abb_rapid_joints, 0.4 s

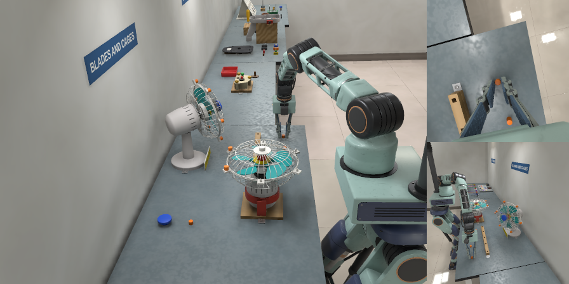R joints 63 73 -21 55 23 46 8, 223 -666 25, 0 -15 -99, -100 2 0, 20. Torso joints 369. Base. Camera 324 1017 863, 11 -88 -46, -99 -10 -6
MoveAbsJ [63.4,73.3,-20.6,55.4,22.9,46.2,7.7], vmax, fine, tool0;
g_MoveTo 19.5;
Set_torso [369.0];
Set_base [0.0,0.0,0.0];

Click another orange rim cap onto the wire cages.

MoveAbsJ [63.3,72.9,-20.6,55.7,22.9,46.1,7.6], vmax, fine, tool0;
g_MoveTo 0.0;
